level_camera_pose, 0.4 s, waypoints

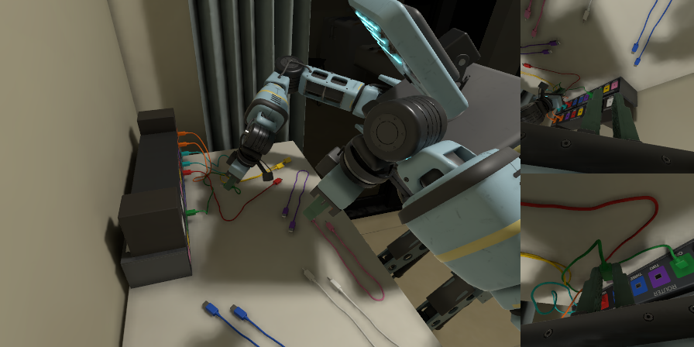R -109 575 794, -47 86 19, -37 0 -93, 15. L 84 341 396, -39 86 32, -63 1 -78, 14. Base. Camera 1433, -1 56 83, 100 2 0
R473644449453586519463500407015 L521585349461586532437501422014 B500500500

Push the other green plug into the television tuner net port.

R468646429450586497505500400007
